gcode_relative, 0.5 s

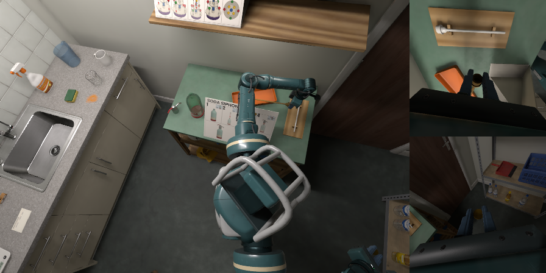R 481 -196 381, 74 30 -60, 37 -93 -1, 21. L 345 537 184, -15 4 -99, -50 -87 4, 21. Base. Camera -25 -46 1331, -12 34 -93, 99 -2 -13

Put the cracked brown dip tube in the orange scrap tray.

T1 G91 G1 X0.0 Y0.0 Z0.0 A0.0 B0.0 C0.0 S15.0
T2 G91 G1 X-52.5 Y104.9 Z-65.8 A14.0 B7.2 C18.6 S15.3
